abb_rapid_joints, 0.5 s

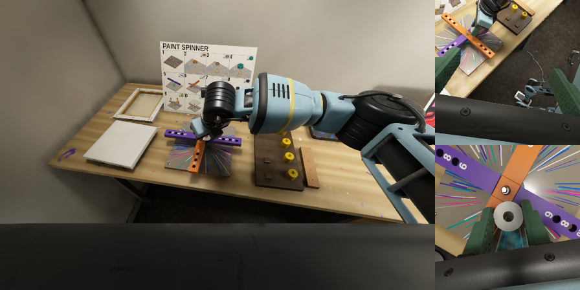R joints 105 15 -89 99 -116 75 55, 509 42 107, 34 22 -91, 53 -85 -1, 34. L joints 54 80 24 131 -44 82 -5, 284 267 426, 31 -75 -58, -92 -38 1, 110. Torso joints 450. Base. Head 0 53. Camera 162 0 506, 60 0 -80, 0 -100 0
T_ROB_R: MoveAbsJ [104.9,14.7,-89.1,99.0,-115.6,75.3,54.7], vmax, fine, tool0;
T_ROB_R: g_MoveTo 33.9;
T_ROB_L: MoveAbsJ [54.0,80.0,24.0,131.0,-44.0,82.4,-5.4], vmax, fine, tool0;
T_ROB_L: g_MoveTo 110.0;
Set_torso [449.7];
Set_base [0.0,0.0,0.0];
Set_head [0.0,52.9];

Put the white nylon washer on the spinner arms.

T_ROB_R: MoveAbsJ [104.2,10.7,-89.1,90.4,-115.1,73.3,50.2], vmax, fine, tool0;
T_ROB_R: g_MoveTo 0.0;
T_ROB_L: MoveAbsJ [54.0,80.0,24.0,131.0,-43.9,82.4,-5.4], vmax, fine, tool0;
Set_base [0.1,0.1,0.0];
